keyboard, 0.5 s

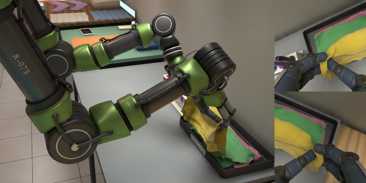R 240 473 736, 52 84 15, 63 -26 -73, 0, tips 0 -16 143, 12 -2 144, -12 -3 145. L 189 474 923, 52 84 16, -13 26 -96, 0, tips 0 17 143, 12 4 144, -12 2 145. Base. Camera 634, 0 46 89, 100 0 0

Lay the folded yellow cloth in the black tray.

R> d22 f28 w7 k1 j2 L> d22 f29 w7 j2
